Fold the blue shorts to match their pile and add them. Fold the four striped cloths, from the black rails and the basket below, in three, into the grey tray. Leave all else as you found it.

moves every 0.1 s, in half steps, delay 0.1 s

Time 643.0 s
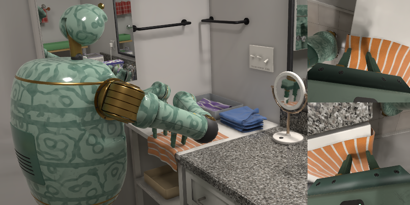C516 R513661631485595527413500451042e531611544 L494661664493599512587500549044e427623651

R500500500
hold
L500500500
hold
hold
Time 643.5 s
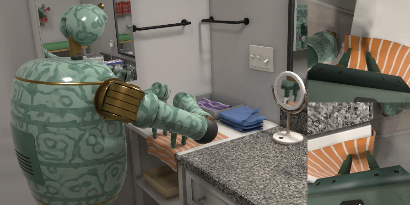C516 R513662631485595527413500451042e531611544 L494661664493599512587500549044e427623651

hold
hold
hold
hold
hold
hold
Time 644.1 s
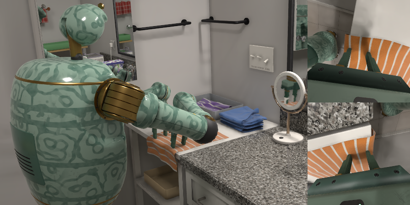C516 R513662631485595527413500451042e531611544 L494661664493599512587500549044e427623651

R498502499 L500502500
L500504500
R500502500
hold
hold
hold
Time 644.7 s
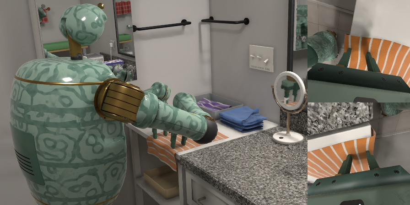C516 R513662631485595527413500451042e531612544 L494661664493599512587500549044e427623651

hold
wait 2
R500502500500500500497 L498504499500500500496
hold
hold
L500504500500500500497
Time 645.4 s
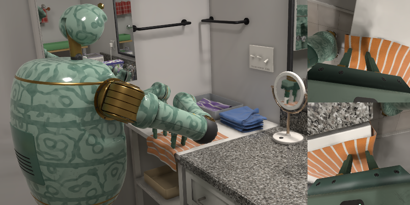C516 R513662631485595527413500451039e531612544 L494661664494599512587500549040e427623651

hold
hold
R500502500500500500496 L498504499500500500497
hold
hold
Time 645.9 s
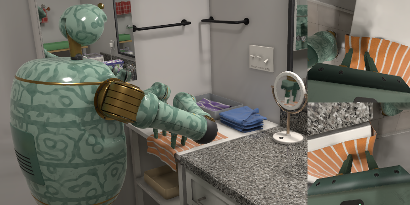C516 R513662631485595527413500451035e531612544 L494661664494599512587500549035e427623651

hold
hold
hold
hold
hold
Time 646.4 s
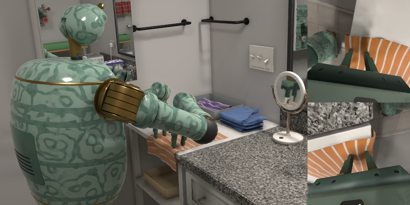C516 R513662631485595527413500451035e531612544 L494661664494599512587500549034e427623651

hold
hold
hold
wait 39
R500502500500500500496 L500504500500500500497
hold
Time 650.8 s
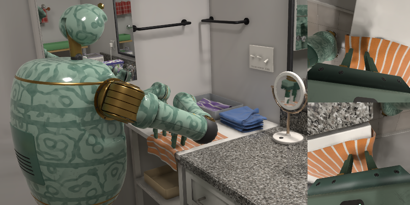C516 R513662631485595527413500451035e531612544 L494661664494599512587500549034e427623651

R500502500500500500497 L498504499500500500497
hold
hold
R500502500500500500497 L500504500500500500497
hold
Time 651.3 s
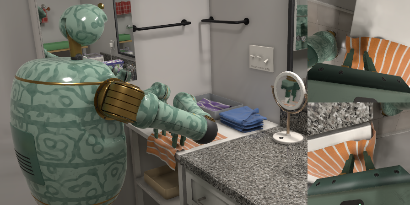C516 R513662631485595527413500451028e531612544 L494661664494599512587500549029e427623651

hold
R500502500500500500497 L498504499502500501497
L498504499502500501497
R500502500498500499497 L500504500500500500497
hold
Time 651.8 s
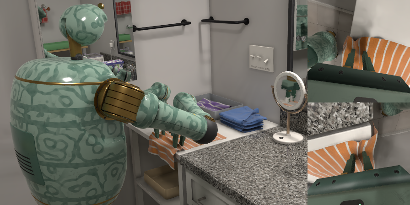C516 R513662631485595527413500451023e531612544 L494661664494599513587499549023e427623651

R500502500500500500500
R500500500500500500497 L498504499500500500497
hold
hold
R498502499500500500497 L498504499500500500496
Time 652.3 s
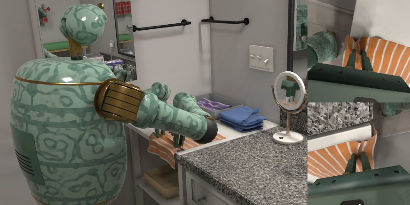C516 R513662631485595527413500451017e531611544 L494661664494599512587499549017e427623651

hold
R500500500500500500497
hold
R500502500500500500497 L500504500499500502496
hold
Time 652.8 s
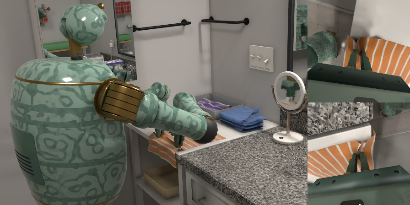C516 R513662631485595527413500451011e531611544 L494661664494599512587499549013e427623651

R500500500500500500504
R500502500500500500497 L498504499500500500497
R500502500500500500497
R498500499500500500497
hold
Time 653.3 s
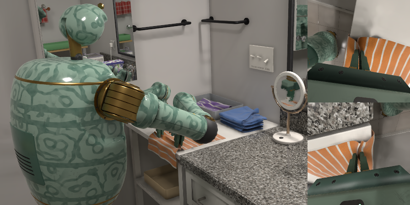C516 R513662630485595527413500451009e531611544 L494661664493599512587500549005e427623651

R500502500
hold
R500500500500500500504
hold
R500502500500500500495
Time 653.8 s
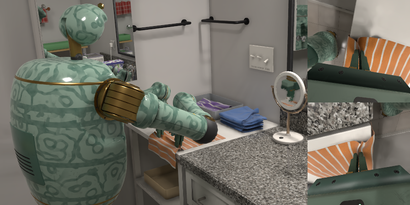C516 R513662630485595527413500451004e531612544 L494661664493599512587500549005e427623651

hold
hold
hold
hold
hold
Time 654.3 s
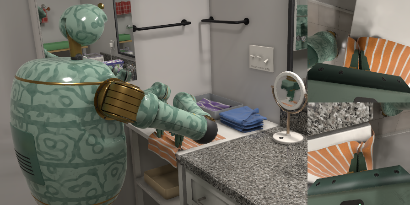C516 R513662630485595527413500451002e531612544 L494661664493599512587500549005e427623651

hold
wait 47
R502492501502500496500 L502496501504500495500
R504482502506500492500 L504488502506500490500
R506470502509500484500 L506476502508500486500
R506462502510500480500 L509466504511498483495
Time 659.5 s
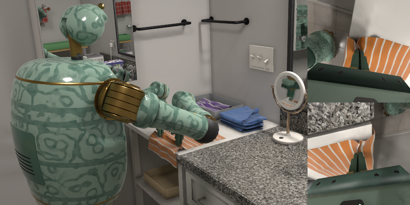C516 R514660631489595530413506451002e532611544 L494659665498599515587494549003e426623651

R508456506513500479500 L511462505515498480500
R512454507514500478500 L513458505516500478500
R513454505512500477500 L515456506514500478500
R515454506514500478500 L517456507514498478500
R516454509514500478500 L518454510516498478500
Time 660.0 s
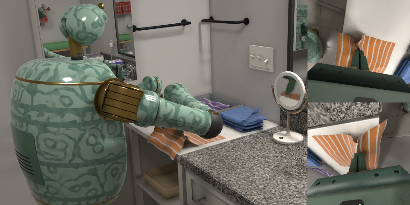C516 R517648633509591541417529453002e535607542 L498648666517594528583471547002e422623653

R518454510514500478500 L518454510516498478500
R518458510514500478500 L518456510516498478500
R518462508511500479500 L516460509513498479500
R517468507510498482500 L515468506511500485500
R510476506507498488500 L511476505506500490500
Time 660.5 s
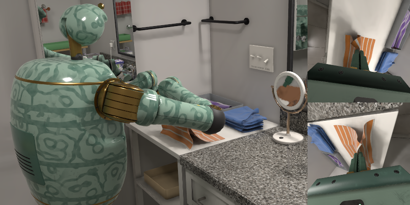C516 R522636635526582551425551457002e537603542 L503637669534585541575449543002e420623655

R506488502 L506486502505500493500
hold
hold
R500500500
hold
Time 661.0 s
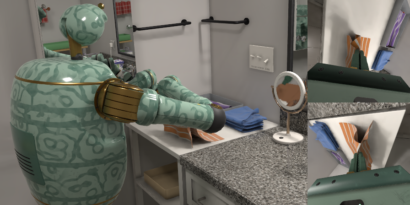C516 R523634636529580553427554458002e537602542 L504634669537582543573445541002e420622655

hold
hold
hold
hold
hold
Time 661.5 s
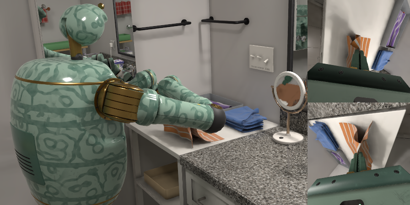C516 R523634636529580553427554458002e537602542 L504634669537582543573445541002e420622655

hold
hold
hold
hold
hold
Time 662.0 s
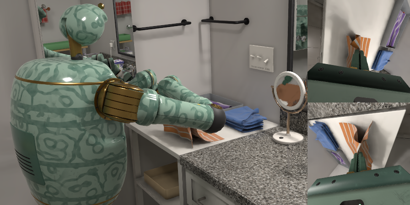C516 R523634636529580553427554458002e537602542 L504634669537582543573445541002e420622655

hold
hold
hold
hold
hold
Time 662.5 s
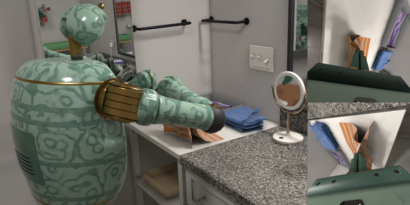C516 R523634636529580553427554458002e537602542 L504634669537582543573445541002e420622655

hold
hold
hold
hold
hold
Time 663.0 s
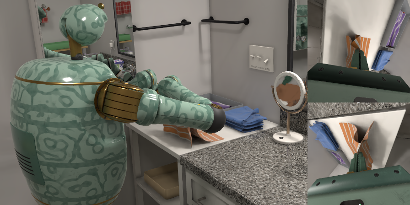C516 R523634636529580553427554458002e537602542 L504634669537582543573445541002e420622655

hold
hold
hold
Le503506493
Le509522473
Le518540451
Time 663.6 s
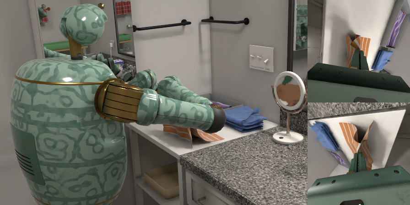C516 R523634636529580553427554458002e537602542 L504634669537582543573445541002e420623655

Le525546435
L500498500e530544428
L499498502e531536426
Le531530426
L498500499e526520437
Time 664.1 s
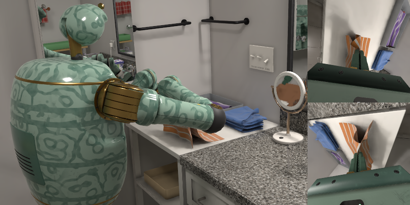C516 R523634636529580553427554458002e537602542 L504634669537583542573446541002e427634638

Le515510465
L498498499500498500500
hold
hold
hold
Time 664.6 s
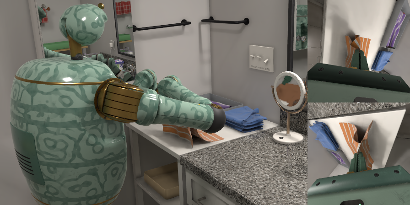C516 R523634636529580553427554458002e537602542 L504634669537583543573446542002e431636629

hold
R506488502504500495500 L506488502504498495500
R513474505506500490500 L513476505509498489500
R520462510511500483500 L520462508513498484500
R525452513513498479500 L526452511514496482500
R531444515514498478500 L529446514516496478500
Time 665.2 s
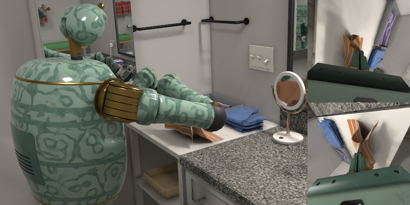C516 R527628638536573558433563461002e538601542 L508628671543576549567437539002e430635632

R534440516516500476500 L532442516519496475500
R536438517517498475500 L536436517519496475500
R536436517516498472500 L538436518517496475500
R540436519516498472500 L539434521517496475500
R541434521517498475500 L539434521517496475500
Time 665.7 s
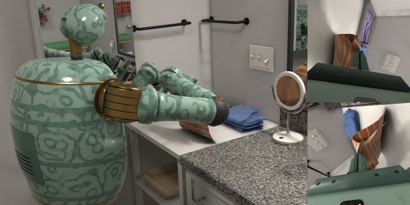C516 R537611643550554568451582471002e540596541 L517612676555556562549418529002e432630639

R541434521516498476500 L540434519517496475500
R543432522517498475500 L544434520517496475500
R542436520516498476500 L541436521516496476500
R538440518516498478500 L537442520516496478500
R532450516512498481500 L532452516512498481500
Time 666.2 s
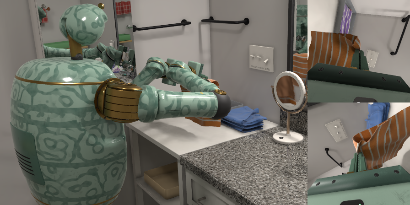C516 R549594649558531575471594483002e541590541 L529594682562532572529406517002e437622644

R523464512508498486500 L523464512508498486500
R510482506 L511480505505500493500
R502494501
L498498499
hold
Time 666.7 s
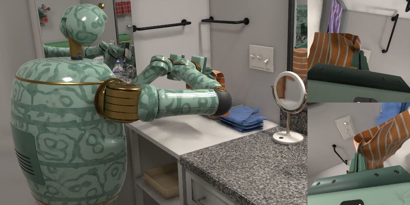C516 R553588651559523577479597487002e542588541 L533588684564523574521403512002e439617646

hold
hold
hold
hold
hold
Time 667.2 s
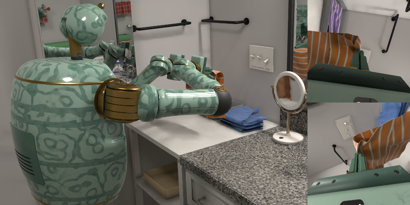C516 R553588651559523577479597487002e542588541 L533588684564523574521403512002e439617646

hold
hold
hold
hold
hold
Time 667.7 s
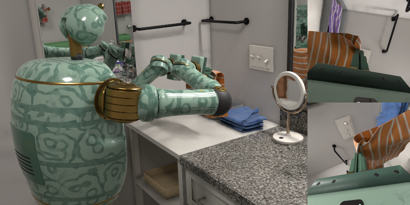C516 R553588651559523577479597487002e542588541 L533588684564523574521403512002e439617646

hold
hold
hold
hold
hold
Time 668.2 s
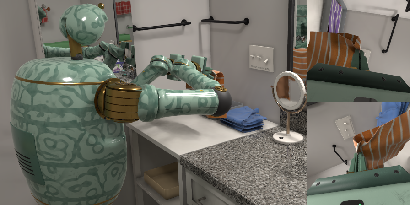C516 R553588651559523577479597487002e542588541 L533588684564523574521403512002e439617646

hold
hold
hold
hold
hold
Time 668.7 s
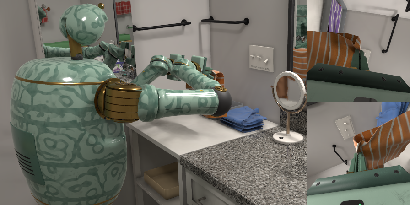C516 R553588651559523577479597487002e542588541 L533588684564523574521403512002e439617646

hold
hold
hold
hold
hold
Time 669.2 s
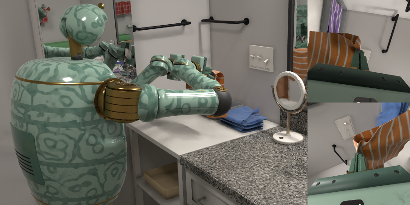C516 R553588651559523577479597487002e542588541 L533588684564523574521403512002e439617646

hold
hold
hold
hold
hold
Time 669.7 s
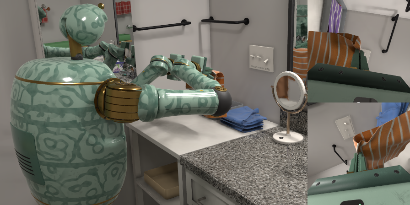C516 R553588651559523577479597487002e542588541 L533588684564523574521403512002e439617646

hold
hold
Le506510485
Le512518470
hold
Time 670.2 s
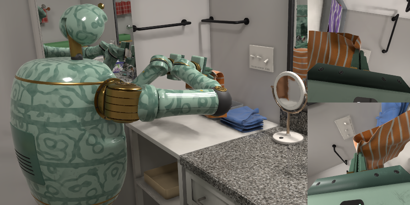C516 R553588651559523577479597487002e542588541 L533588684564523573521403513002e440618645

L498498499501498498500
hold
hold
hold
hold
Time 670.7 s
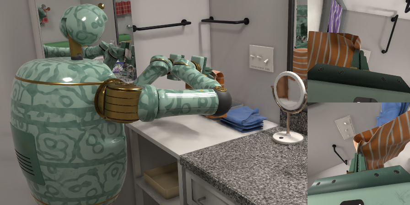C516 R553588651559523577479597487002e542588541 L533588684563523574521403512002e441620642

hold
R498496499 L498496499e506504496
Re504502502 Le508510497
Re507506503 Le511512500
Re507510503 L500496500e514516504
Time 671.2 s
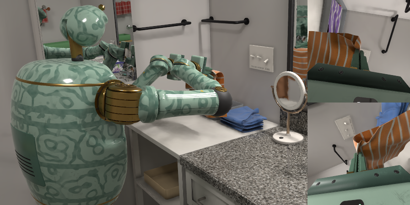C516 R553587651559523577479597487002e542588541 L533588684563523574521403513002e441621642

Re508514506 Le518518503
R499496497501500498500e510518506 Le520522504
Re510520508 Le522524505
Re511522511 Le524524504
Re510522513 Le526524504
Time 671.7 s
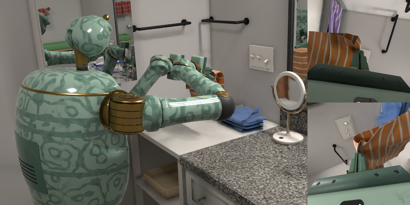C516 R553587651559523577479597487002e545592543 L533588684563523574521403513002e446626643

Re512524514 Le528526505
Re512524514 Le531526504
Re512524514 Le531524504
Re510522513 Le529522503
R498498499e510520513 L498498499e527520503
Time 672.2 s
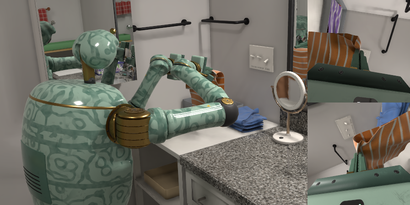C516 R553587651559523577479597487002e548599547 L533588684563523574521403513002e454633644

Re510520513 Le525518502
R498500499e508518512 Le523516503
Re507516509 L497500501e519514501
Re505512509 L500502500e514512502
R501500498 Le512508503
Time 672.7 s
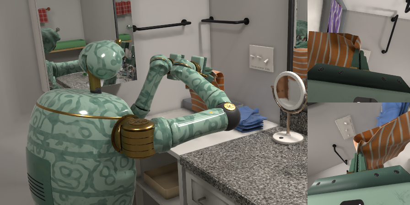C516 R553587651559523577479597487002e550604550 L533588684563523574520403513002e461638645

hold
hold
R498498499
hold
hold
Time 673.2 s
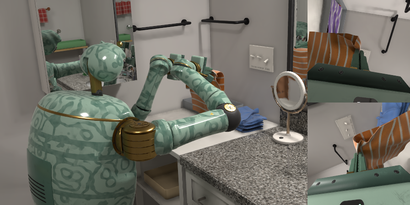C516 R553587651559523577479597487002e551605551 L533588684563523574520403513002e463638645

hold
hold
hold
hold
hold
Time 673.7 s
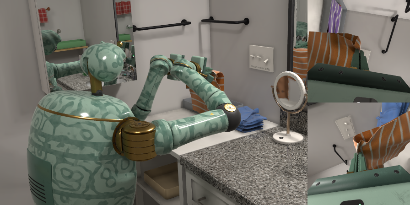C516 R553587651559523577479597487002e551605551 L533588684563523574520403513002e463639645

hold
hold
hold
hold
hold
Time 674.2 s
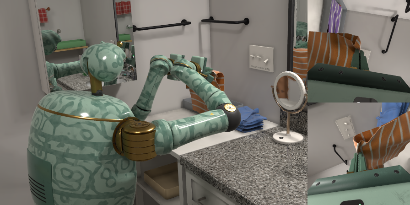C516 R553588651559523577479597487002e551605551 L533588684563523574520403513002e463639645

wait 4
B501500500
B503500501
B505500503
B506500504
B508500504
L498498499 B510500505
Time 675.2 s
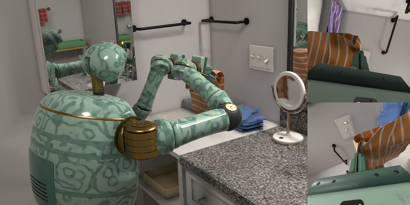C516 R554588653559523578479597487002e552605553 L534588686563523574520403513002e463639646

B512500506
B513500507
B515500508
B516500508
B517500509
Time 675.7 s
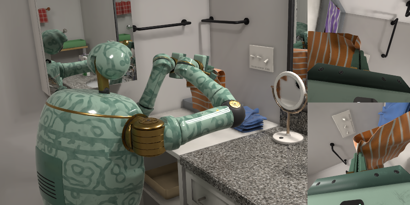C516 R556587661557523579480597487002e557605561 L535588693561523576520403513002e466639652

B518500510
B519500510
B520500510
B520500510
B521501510
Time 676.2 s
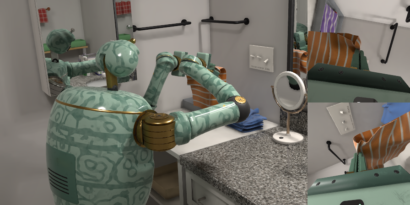C516 R559588673554523581480597486002e564605572 L537588704558523578520403514002e469639660

B521501511
B521500511
B520500511
B520500510
B519500510
